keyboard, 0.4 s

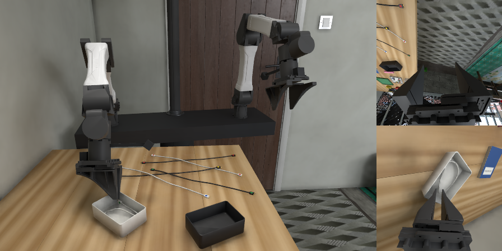R -189 399 572, 2 91 -41, -9 -41 -91, 13. L 323 247 861, 8 93 -36, 92 7 39, 75. Camera 1249, 0 34 94, 100 0 0

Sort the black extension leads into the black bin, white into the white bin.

R> d2 r14 w7 q4 l1
